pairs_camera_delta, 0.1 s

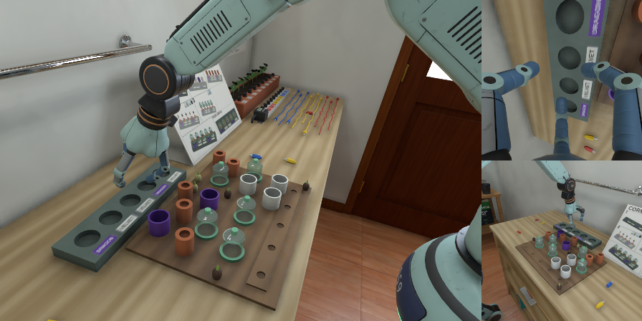R -238 28 653, -44 71 55, 55 70 -46, 60, tips 0 -40 147, 31 18 147, -32 18 147. Base. Camera 481, 11 -86 -49

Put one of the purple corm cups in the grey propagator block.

position x=+3 y=+0 z=-3 grip=-21 thumb thumb_x=+0 thumb_y=+5 thumb_z=-1 index index_x=-6 index_y=-3 index_z=-2 middle middle_x=+6 middle_y=-4 middle_z=-2 | base forward=+0 left=+0 turn_left=+0.0
